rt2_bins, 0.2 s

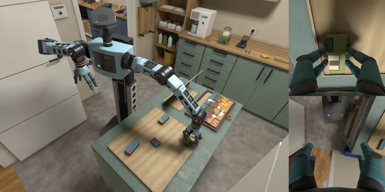R 347 29 1169, 0 0 -100, 0 100 0, 112, tips 19 -66 131, 19 66 131, -19 66 131, -19 -66 131. L 221 737 891, 0 0 -100, -30 -95 0, 42, tips 19 29 131, 19 -29 131, -19 -29 131, -19 29 131. Base. Camera 902 726 1787, -67 -33 -66, -46 89 2

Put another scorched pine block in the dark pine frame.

0 128 128 128 128 128 128 0 128 128 128 128 128 128 128 128 128 128 128 128 128 128 137 128 128 128 191 128 129 128 128 126 128 128 127 128 128 128 128 128 128 128
